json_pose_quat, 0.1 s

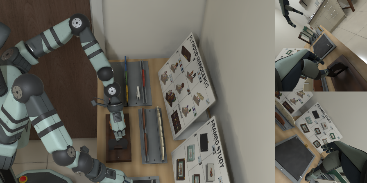R 454 -308 258, 0 0 -100, 100 0 0, 81, tips 13 -10 103, 18 89 104, 3 90 105, -11 90 102. L 467 -6 116, 4 -5 -100, -16 99 -6, 10, tips 13 -23 104, 13 -55 106, 6 -37 62, -8 -34 55. Base. Camera 473 -968 1522, 5 65 -76, 100 -7 1
{"right": {"position": [0.454, -0.308, 0.258], "rotation": [0.001, -0.707, -0.707, 0.000], "gripper": 0.081, "thumb": [0.013, -0.010, 0.103], "index": [0.018, 0.089, 0.104], "middle": [0.003, 0.090, 0.105], "ring": [-0.011, 0.090, 0.102]}, "left": {"position": [0.467, -0.006, 0.116], "rotation": [0.019, -0.080, 0.996, -0.028], "gripper": 0.010, "thumb": [0.013, -0.023, 0.104], "index": [0.013, -0.055, 0.106], "middle": [0.006, -0.037, 0.062], "ring": [-0.008, -0.034, 0.055]}, "base": [0.000, 0.000, 0.000]}

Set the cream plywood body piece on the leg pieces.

{"right": {"position": [0.455, -0.308, 0.258]}, "left": {"position": [0.485, 0.000, 0.121], "rotation": [0.017, -0.154, 0.988, -0.021], "thumb": [0.012, -0.023, 0.104], "index": [0.013, -0.055, 0.105]}}
